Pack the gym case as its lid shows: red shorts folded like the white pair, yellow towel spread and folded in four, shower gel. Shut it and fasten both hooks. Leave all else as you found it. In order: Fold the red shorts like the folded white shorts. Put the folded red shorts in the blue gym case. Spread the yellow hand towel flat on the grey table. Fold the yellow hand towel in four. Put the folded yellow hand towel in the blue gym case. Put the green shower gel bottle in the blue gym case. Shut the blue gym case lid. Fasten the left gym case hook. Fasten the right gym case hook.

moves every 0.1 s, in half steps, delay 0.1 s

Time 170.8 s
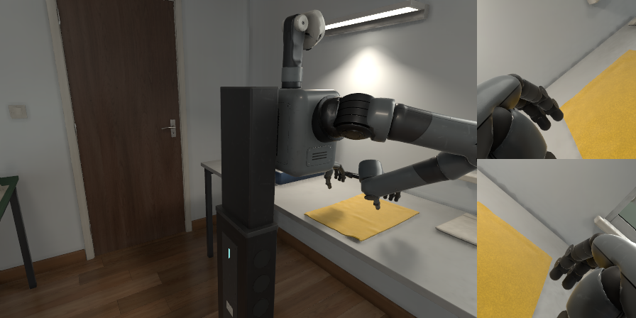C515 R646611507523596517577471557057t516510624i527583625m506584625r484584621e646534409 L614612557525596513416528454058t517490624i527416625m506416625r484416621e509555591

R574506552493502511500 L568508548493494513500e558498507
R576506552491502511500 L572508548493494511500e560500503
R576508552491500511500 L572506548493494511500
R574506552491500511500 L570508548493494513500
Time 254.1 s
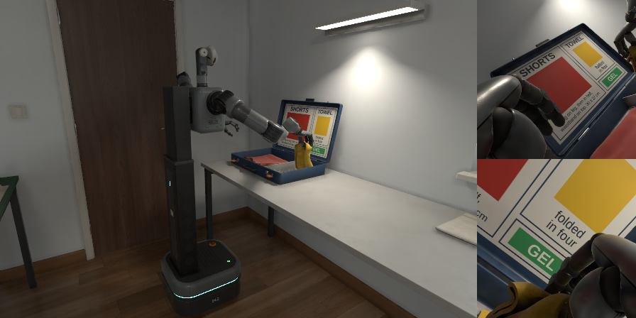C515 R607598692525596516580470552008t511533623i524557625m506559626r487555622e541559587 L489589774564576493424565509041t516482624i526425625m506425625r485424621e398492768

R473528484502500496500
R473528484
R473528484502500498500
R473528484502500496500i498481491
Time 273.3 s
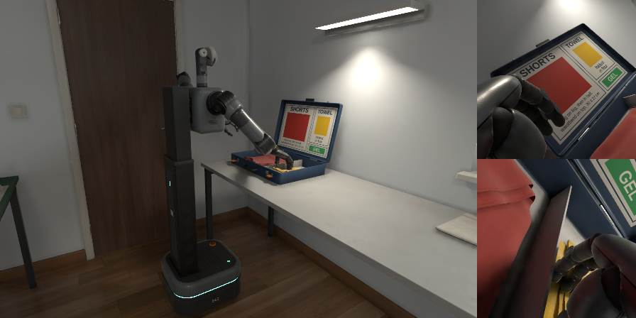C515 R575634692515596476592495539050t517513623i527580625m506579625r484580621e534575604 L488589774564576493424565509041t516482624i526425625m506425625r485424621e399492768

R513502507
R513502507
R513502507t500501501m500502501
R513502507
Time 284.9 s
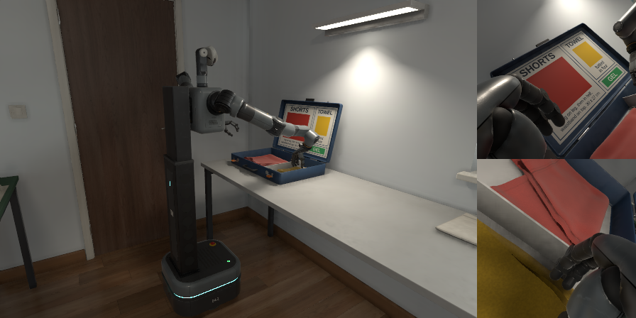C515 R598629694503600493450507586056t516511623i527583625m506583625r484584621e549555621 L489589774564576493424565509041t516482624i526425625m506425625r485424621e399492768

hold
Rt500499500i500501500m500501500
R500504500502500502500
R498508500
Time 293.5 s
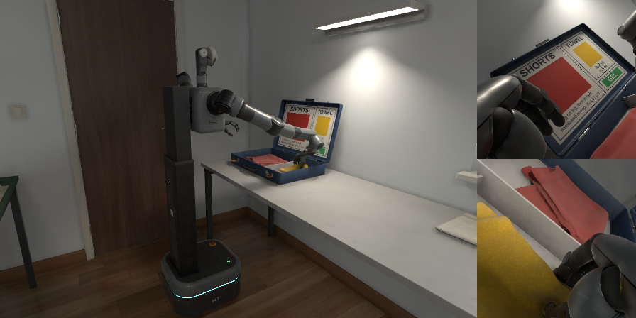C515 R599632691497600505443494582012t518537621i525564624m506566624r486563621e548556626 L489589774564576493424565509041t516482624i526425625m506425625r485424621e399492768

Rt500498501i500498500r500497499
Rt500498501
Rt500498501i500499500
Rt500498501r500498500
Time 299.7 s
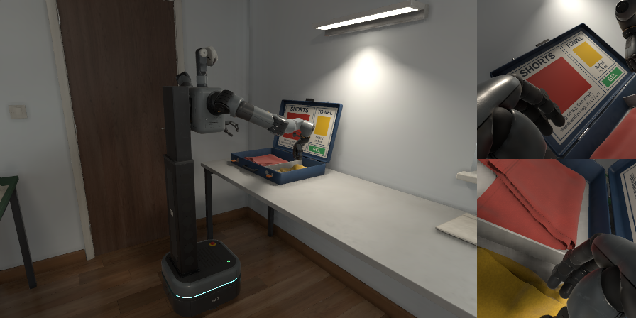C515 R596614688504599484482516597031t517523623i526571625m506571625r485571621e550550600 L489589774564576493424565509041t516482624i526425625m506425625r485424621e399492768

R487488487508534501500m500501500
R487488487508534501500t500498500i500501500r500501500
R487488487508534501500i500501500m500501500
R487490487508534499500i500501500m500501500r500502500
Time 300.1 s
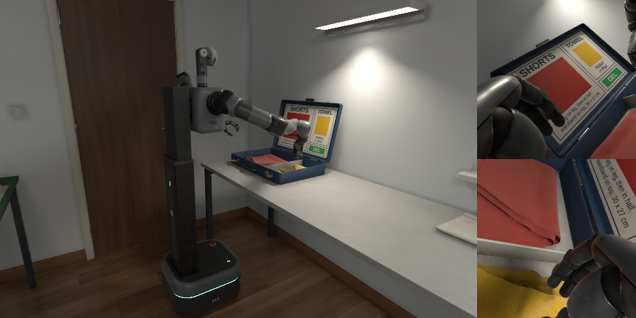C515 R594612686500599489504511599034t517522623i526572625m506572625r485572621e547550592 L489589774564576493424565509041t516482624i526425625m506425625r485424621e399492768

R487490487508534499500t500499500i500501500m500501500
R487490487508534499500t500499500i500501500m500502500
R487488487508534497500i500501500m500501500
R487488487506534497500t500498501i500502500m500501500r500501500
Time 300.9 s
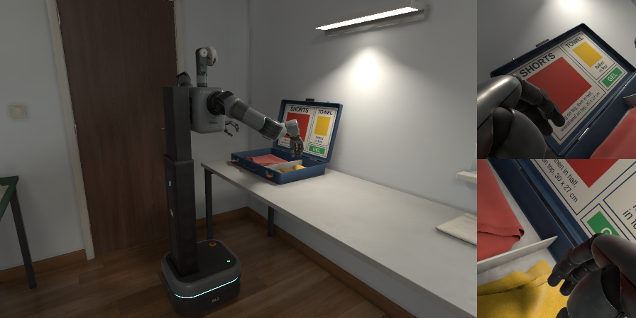C515 R588607681501600501554499584039t516519624i526574625m506574625r485575621e538553577 L489589774564576493424565509041t516482624i526425625m506425625r485424621e399492768

R493494493504520496500
R498498498
hold
hold
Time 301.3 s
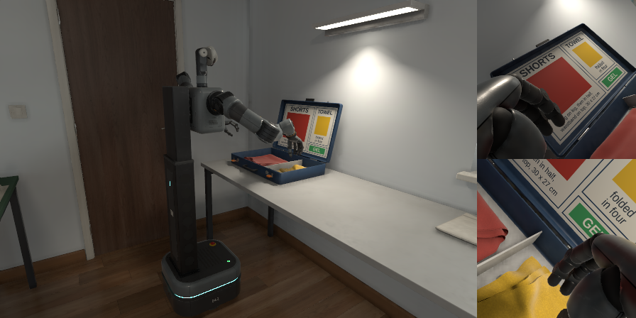C515 R586605679504600504566494575040t516518623i526574625m506575625r485576621e535555574 L488589774564576493424565509041t516482624i526425625m506425625r485424621e399492768

hold
hold
R500504504498488504500
R501510508494474505500i500501500m500501500
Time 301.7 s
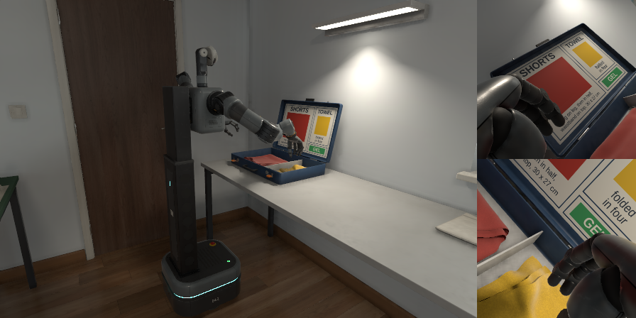C515 R586606679503600504565495576040t516518623i526574625m506575625r485576621e535555574 L489589774564576493424565509041t516482624i526425625m506425625r485424621e399492768

R503510512492468505500
R501512512491470507500
R501510512492470505500
R499510512492470505500t500499500
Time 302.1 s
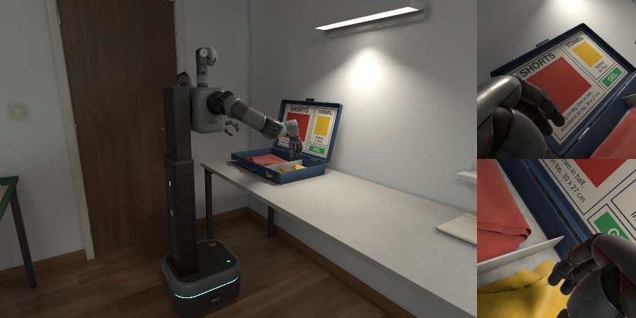C515 R586608681499600497546503589041t516518623i526575625m506576625r485576621e539552578 L489589774564576493424565509041t516482624i526425625m506425625r485424621e399492768

R501510512492470505500
R503512512492470503500
R503512514492468501500
R501512514490470503500i500501500m500501500r500501500
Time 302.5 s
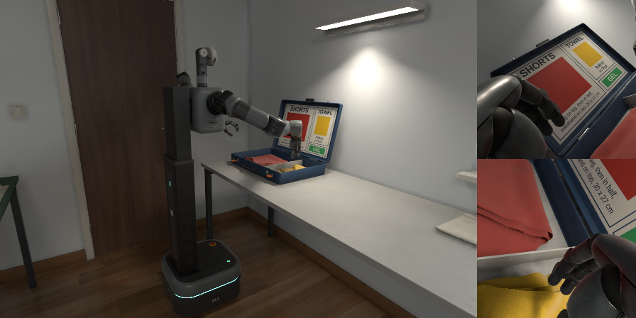C515 R587611684497599490524510597042t516518623i526575625m506576625r485576621e544550584 L489589774564576493424565509041t516482624i526425625m506425625r485424621e399492768

R501510514490470501500e519492538
R501510514490470501500
R501510516490470501500
R501512516490470499500
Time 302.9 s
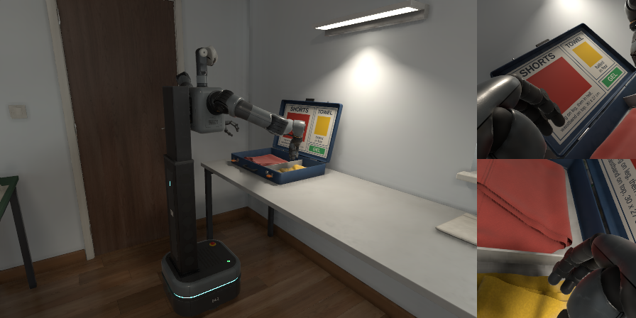C515 R587614687500598481498519598042t516518623i526576625m506576625r485576621e548549595 L489589774564576493424565509041t516482624i526425625m506425625r485424621e399492768

R501512516490470499500
R501512516490470499500t500499500i500501500r500501500
R499512518490470497500
R499512516490472497500
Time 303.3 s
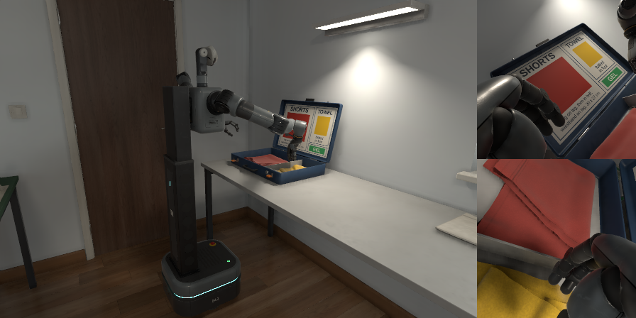C515 R587616690505597474478526594043t516517623i526577625m506576625r485577621e550550602 L489589774564576493424565509041t516482624i526425625m506425625r485424621e399492768

R501518512492478497500
R500526506494484498500
R500528502494486498500
R500530502494488498500
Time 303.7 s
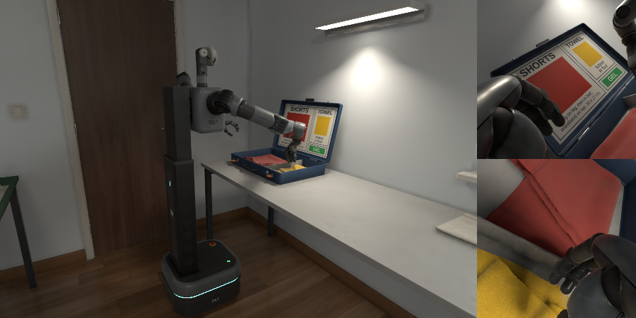C515 R587621692512595470463533587044t516517623i526577625m506576625r485577621e551551611 L489589774564576493424565509041t516482624i526425625m506425625r485424621e399492768

R502528498496492498500
R502522496
R502514496
hold
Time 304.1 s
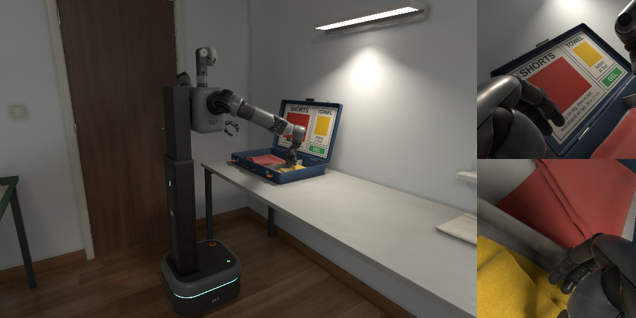C515 R588626692514594468461535585044t516517623i526577625m506576625r485577621e550553613 L489589774564576493424565509041t516482624i526425625m506425625r485424621e399492768

hold
hold
R502502494
R507502491502502498500
R509502489
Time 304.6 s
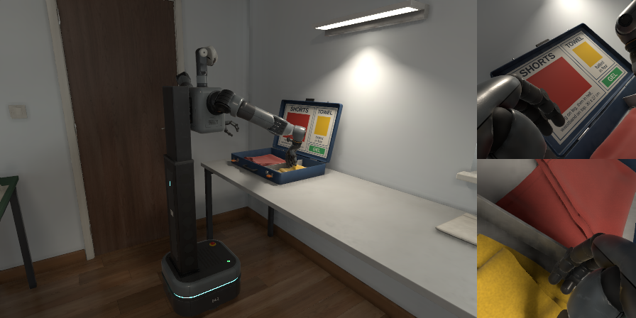C515 R588626692514594468461535585044t516517623i526577625m506576625r485577621e550553612 L489589774564576493424565509041t516482624i526425625m506425625r485424621e399492768

R507502487
R507502487
R507500489
R505500488
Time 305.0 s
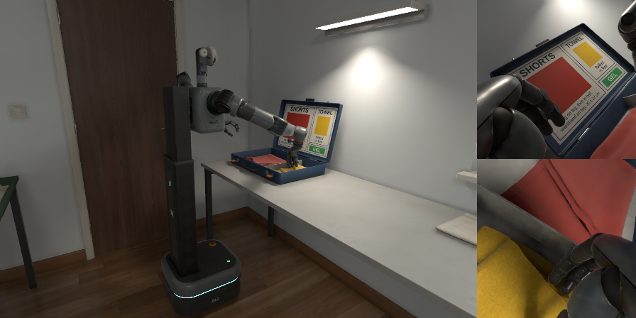C515 R590627689515594469462534586044t516517623i526577625m506577625r485577621e550553610 L489589774564576493424565509041t516482624i526425625m506425625r485424621e399492768

R505500488
R507500489
R507500487
R507500487
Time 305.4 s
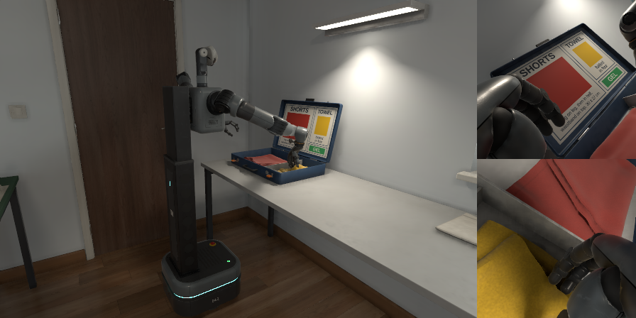C515 R592627686515594469462534586044t516517623i526577625m506577625r485577621e550553608 L489589774564576493424565509041t516482624i526425625m506425625r485424621e399492768

R505500488
R505500488
R505500488
R505500492
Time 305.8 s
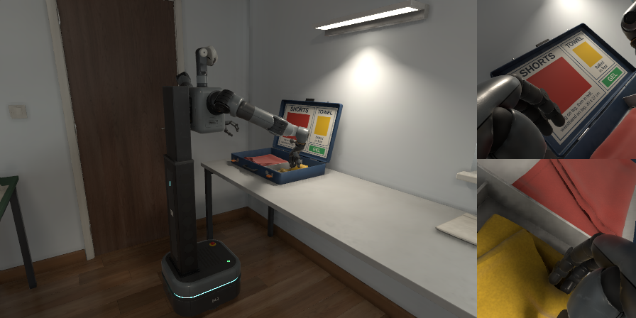C515 R593627684515594469462534586044t516517623i526577625m506577625r485577621e550552607 L489589774564576493424565509041t516482624i526425625m506425625r485424621e399492768

hold
hold
hold
R500502496508500505500m500501499
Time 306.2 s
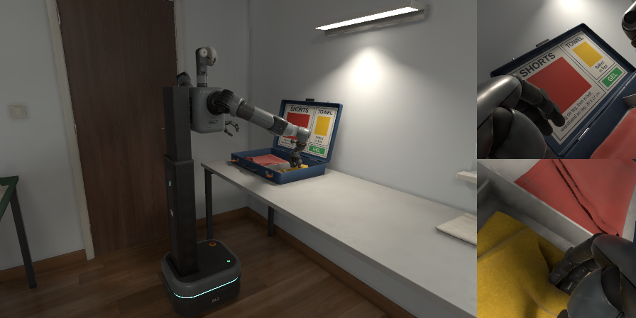C515 R593627683514594469462534586044t516517623i526577625m506577625r485577621e550552607 L489589774564576493424565509041t516482624i526425625m506425625r485424621e399492768

R502504494517500509500t501499500
R505504492521500510500m500501500
R505506492521500510500i500501499r500501500
R503506492521500510500t500499500
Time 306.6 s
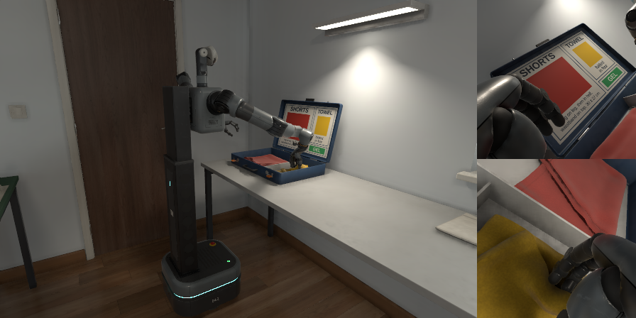C515 R594628682508598483459519590045t517516623i526577625m506578625r485577621e549554603 L489589774564576493424565509041t516482624i526425625m506425625r485424621e399492768

R500506494519500510500t500502500i500499500m500498500r500499500
R500504500512500505500t500505500i500497500m500499500r501494500
R500502504504500502500t500502500i500499501m500498500r500497500
R498500506m500499500r500496500
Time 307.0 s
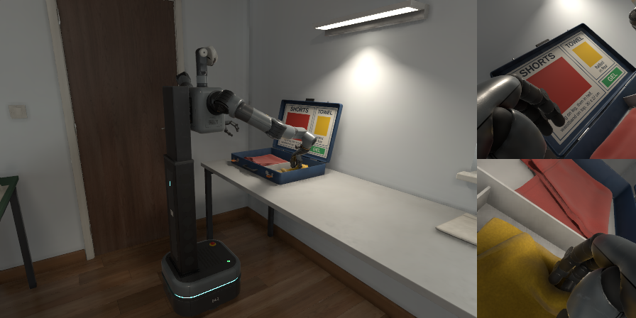C515 R594629682503600493459508591041t517519623i526576624m506577625r485574621e547556602 L489589774564576493424565509041t516482624i526425625m506425625r485424621e399492768

Rt500505500i500497500m500497500r500496500
R498500504t500501500i500497500r500497500
R498500504t500504500i499494500m500495500r500496500
R498500506t500503500i500495500m500495500
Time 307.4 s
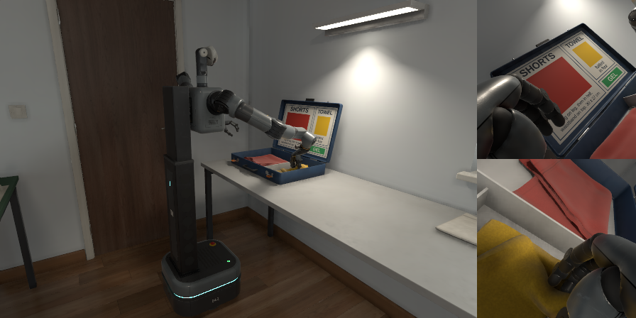C515 R593629683503600492459508591036t517521623i526573625m506573625r485571621e547556602 L489589774564576493424565509041t516482624i526425625m506425625r485424621e399492768

R498500506498500500500i500498500m500499500r500497500e504492502
R498500504t500501500i500497500m500498500r500497500
R500500504t500504500i499494500m500495500r500496500
R498500504
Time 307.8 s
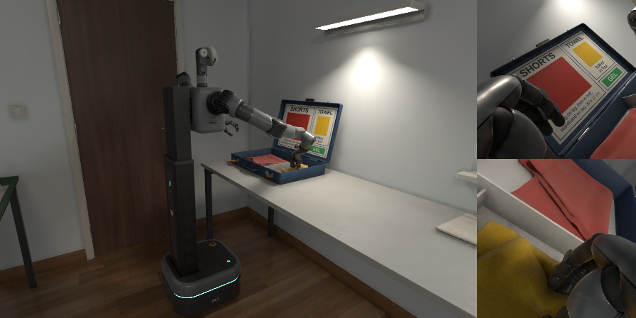C515 R593629684503600491459509591029t517524624i525569625m506570625r486567621e548555603 L489589774564576493424565509041t516482624i526425625m506425625r485424621e399492768

R498500504500500498500t500504500i499494500m500495500r500495500
R498500504t500504500m500495500
R498500506t500504500i500495500m500495500r500495500
R498500506t500504500m500495500
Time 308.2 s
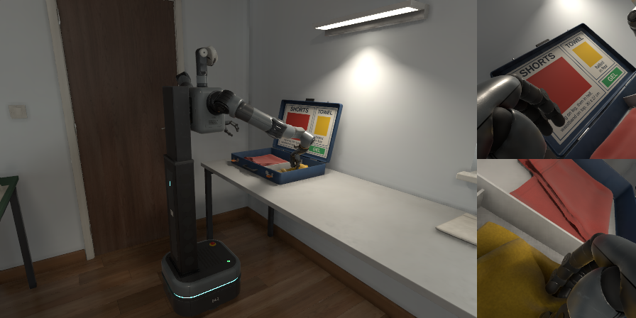C515 R592629685504600491459509591018t517528624i525563625m506563625r486562621e548555603 L489589774564576493424565509041t516482624i526425625m506425625r485424621e399492768

R498500504498500500500t499505500i499495500m500494500r500495499
R498500504t499505500i499494500m500494500r501494499
Rt500505500i499493500m500494500r501494500
Rt500506499i499493499m500493499
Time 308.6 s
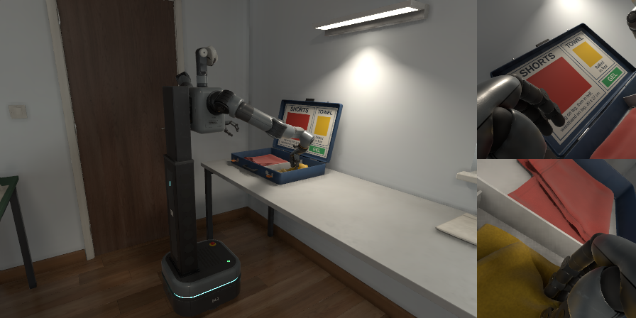C515 R592629686504599490459510591011t516531624i524558625m506559626r487557621e548555604 L489589774564576493424565509041t516482624i526425625m506425625r485424621e399492768

Rt500507499i499492499m500492499r500495500
Rt500503499i499492498m500492498r501494500
Rm500491498r501494500
Rt501511497m500495497
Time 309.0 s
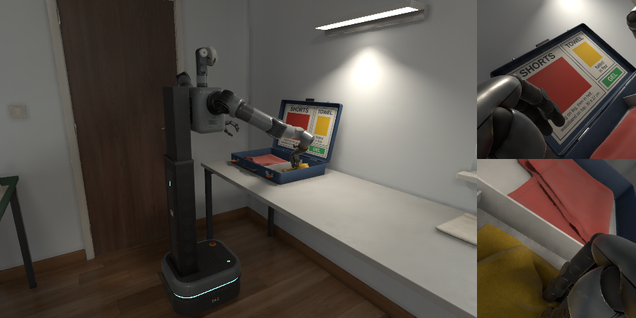C515 R592629686504599491459510591007t516529625i524551625m506554626r487551622e548555604 L489589774564576493424565509041t516482624i526425625m506425625r485424621e399492768

Rt502520495i499492497m500494497r500497499
Rt503527491i499488495m500493495
hold
hold
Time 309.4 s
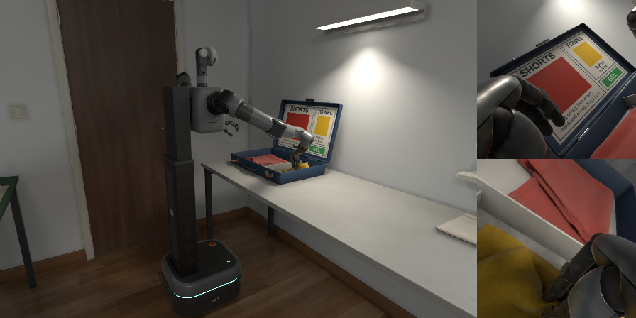C515 R592629686504599490459510591004t516532624i524551625m506555626r487549621e548555604 L489589774564576493424565509041t516482624i526425625m506425625r485424621e399492768

Rm500491496
hold
R498498502500498500500
R496494502498496498500
R496492504498496498500
R496490504498496498500
R494492503496496498500
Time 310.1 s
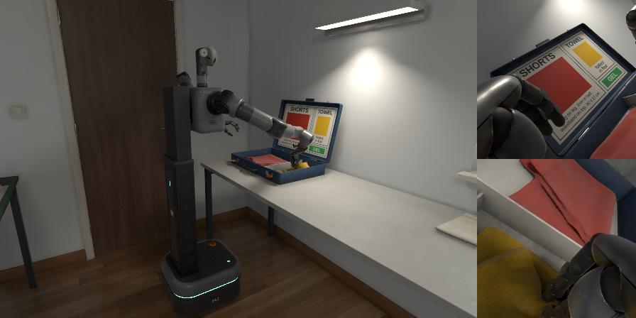C515 R591628686505599490457512589004t516532624i524551625m506555626r487549621e549554604 L489589774564576493424565509041t516482624i526425625m506425625r485424621e399492768

R494492503496496498500
R494492503496496500500
R494490503496496500500
R494494505496496498500
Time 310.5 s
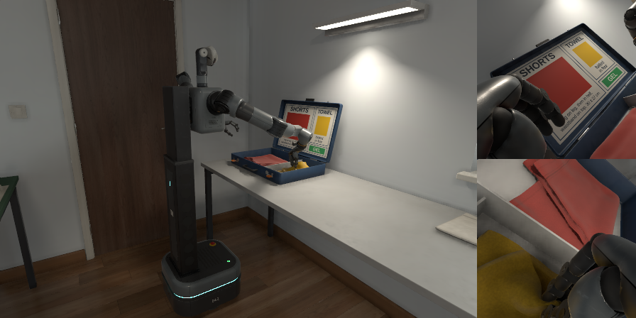C515 R590626687507599487455514588004t516532624i524551625m506554626r487549621e549554604 L489589774564576493424565509041t516482624i526425625m506425625r485424621e399492768

R493498507496496498500
R491502511498494500500
R491502509498494500500
R489502509496496498500
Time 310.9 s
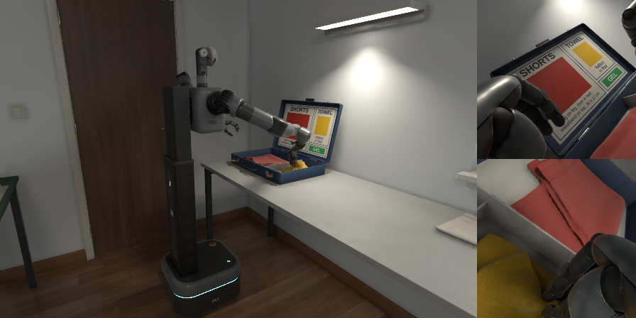C515 R588626689508599485452517586004t516532624i524551625m506554626r487549621e549553606 L489589774564576493424565509041t516482624i526425625m506425625r485424621e399492768

R489502509496496498500
R491504509498496498500
R493502509498494498500
R491502509498494498500
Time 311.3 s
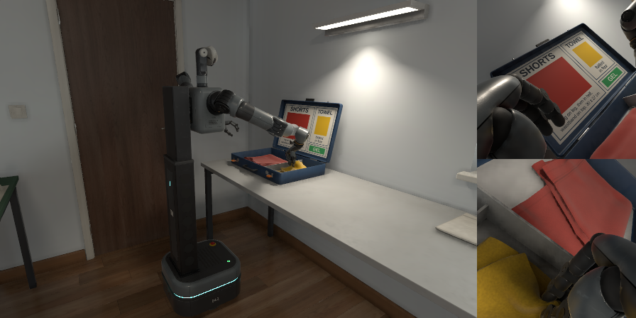C515 R586627691510598483449520584004t517532624i524551625m506554626r487549621e549554608 L489589774564576493424565509041t516482624i526425625m506425625r485424621e399492768

R491502509498496498500
R493502507
R498500504498498500500
hold
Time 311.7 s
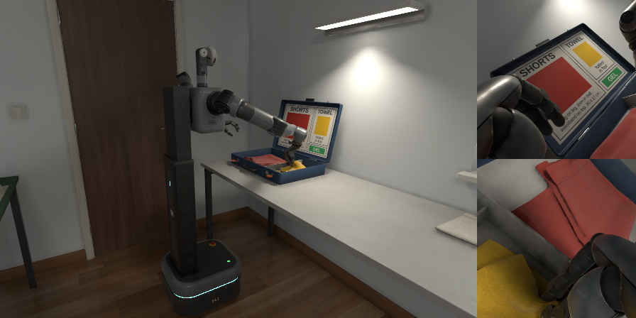C515 R585627692512598482447521582003t517533624i524551625m506554626r487549621e549554609 L489589774564576493424565509041t516482624i526425625m506425625r485424621e399492768

hold
R498500498
R496502498502500500500t504532487i499483492m500489494
R494504498t504535485i498481491m500488494
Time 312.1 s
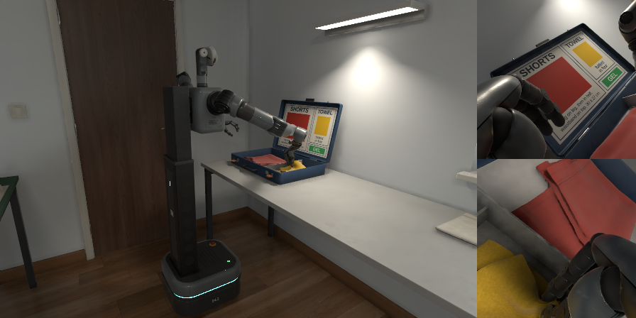C515 R585627692512598482447522582003t517533624i524551625m506554626r487549621e550554610 L489589774564576493424565509041t516482624i526425625m506425625r485424621e399492768

R492504497t504535484
R492506497t504535484
R492506497502500502500i498480491m500487494
R492506497
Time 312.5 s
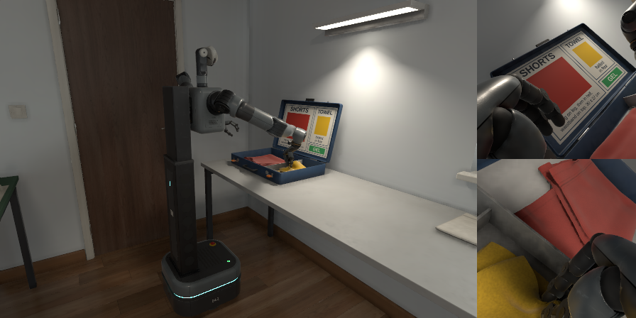C515 R583628692512598483447521582002t517533624i524551625m506554626r487549621e549555608 L489589774564576493424565509041t516482624i526425625m506425625r485424621e399492768

R494502500502500502500t503528489i499487494m500492495r500501500
R496500502504500502500t501516496i500497498m500497497r500504500
R496500504504500502500t500501499i501510500m500507499r499514501
R498500504504500502500t500505499i501506500m500501498r499506499
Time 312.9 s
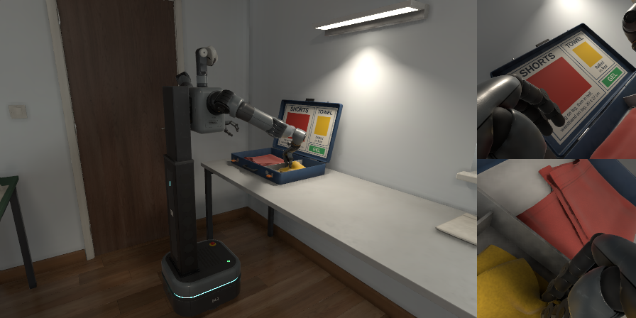C515 R582629692510598485446518582003t517534624i524552625m506555626r487551622e549555607 L489589774564576493424565509041t516482624i526425625m506425625r485424621e399492768

R498500506504500502500t500498499i501510499m500505498r499509499
R498500504504500502500t500501499i501505499m500501498r500501499
R498498504506500502500t501494500i501510499m500507499r499507500
R498496504506500502500t501491500m500510499r499507500
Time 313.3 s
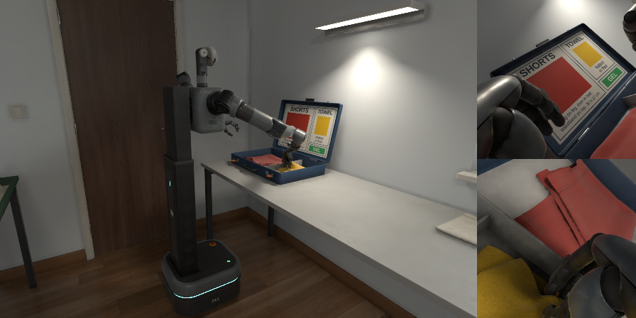C515 R581629693508599487446515583011t516533623i525561624m506560624r486561621e548556607 L489589774564576493424565509041t516482624i526425625m506425625r485424621e399492768

R496492506504500502500t501491500i500505501m500508500
R493488507504500502500t500496500i500501501m500508501
R491484511m500507502
R493482511502502502500m500508502r500501500
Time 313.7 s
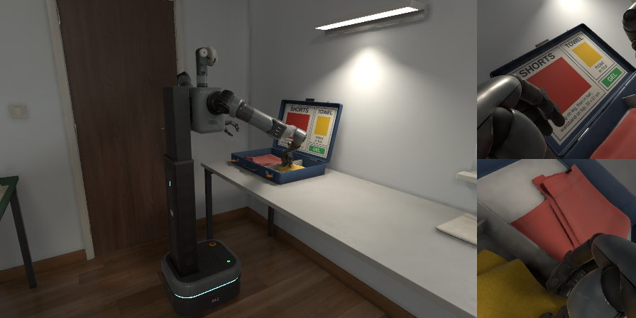C515 R581627694506599491446511583025t517525623i525568625m506565623r486567621e548556606 L489589774564576493424565509041t516482624i526425625m506425625r485424621e399492768

R493476509502506502500
R496472504502510502500t500499500i500502500r500502500
R498468500502512502500m500499500
R498468496502514502500t500498500m500497500
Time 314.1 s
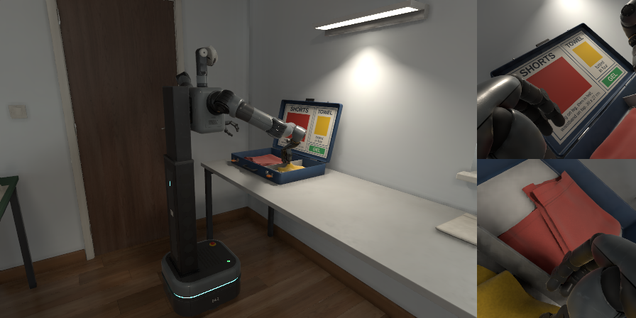C515 R579621696505600493450509586029t517525624i525568625m506573625r485569621e549554604 L488589775564576493424565509041t516482624i526425625m506425625r485424621e399492768

R499474492502522502500r500501500e501486468
R499482488504530502500t500498500i500501500m500499500r500501500e497488460
R501486486504532500500
R501486484502532500500i500502500m500501500r500501500
